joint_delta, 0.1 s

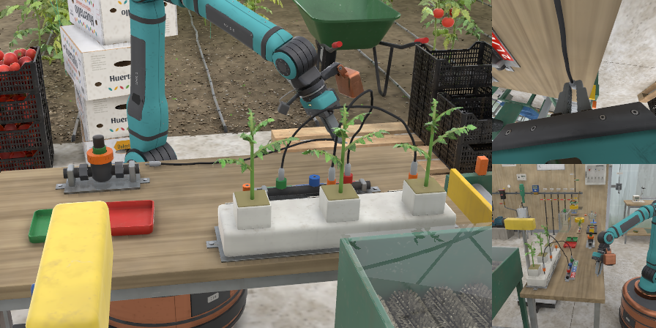R joints -52 0 108 20 47 -77, 432 571 53, 7 49 -87, -87 -40 -30, 10. Camera 1975 479 705, -90 -8 -43, -9 100 -1

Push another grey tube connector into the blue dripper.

R468507479281510531490
